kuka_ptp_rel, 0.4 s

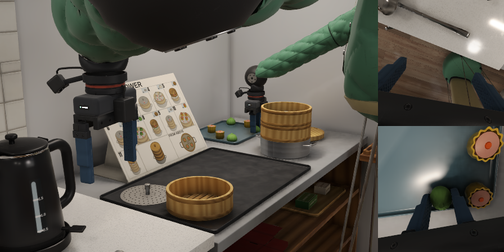R joints 45 72 -73 70 86 -60 1, 658 -807 20, 0 -1 -100, -7 -100 1, 33. L joints 40 83 -57 136 74 -82 52, 481 406 265, 0 0 -100, 0 -100 0, 110. Torso joints 945. Base. Camera 2 1055 529, 44 -86 -25, -89 -45 -1

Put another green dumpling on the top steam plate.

R: PTP_REL {A1 1.86, A2 4.58, A3 0.85, A4 6.96, A5 -0.19, A6 -3.33, A7 2.05}
R: GRIP(30.5)
L: PTP_REL {A1 -0.08, A2 0.12, A3 -0.04, A4 0.06, A5 -0.06, A6 0.17, A7 -0.01}
